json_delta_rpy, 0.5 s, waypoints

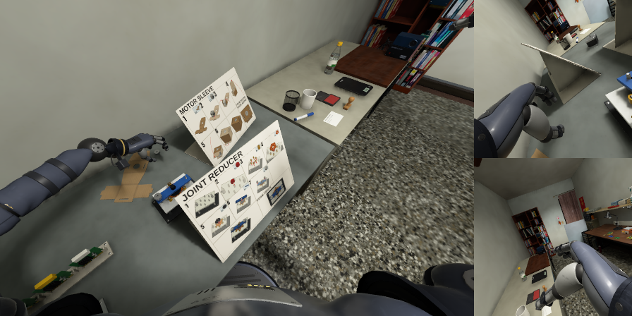R 470 -468 584, 91 -5 -40, 8 -95 31, 96, tips 15 -12 123, 21 106 124, 4 106 125, -13 107 122, -28 104 102. L 596 290 111, 22 -20 -96, -72 63 -30, 49, tips 15 -15 124, 24 -79 125, 6 -79 125, -10 -40 66, -22 -39 60. Base. Camera 125 -4 654, 62 -4 -79, -6 -100 0

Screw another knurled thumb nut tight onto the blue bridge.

{"right": {"position": {"x": 0.1, "y": -0.2, "z": -0.1}}, "left": {"position": {"x": 95.8, "y": 65.9, "z": -53.8}, "rotation": {"roll": 11.8, "pitch": 12.4, "yaw": 28.5}, "grip": 0.50, "thumb": {"thumb_x": 0.1, "thumb_y": 0.3, "thumb_z": 0.0}, "index": {"index_x": 0.0, "index_y": -0.2, "index_z": 0.0}, "middle": {"middle_x": 0.0, "middle_y": -0.1, "middle_z": 0.0}, "ring": {"ring_x": 0.0, "ring_y": 0.1, "ring_z": 0.0}, "little": {"little_x": 0.2, "little_y": 0.0, "little_z": 0.1}}}
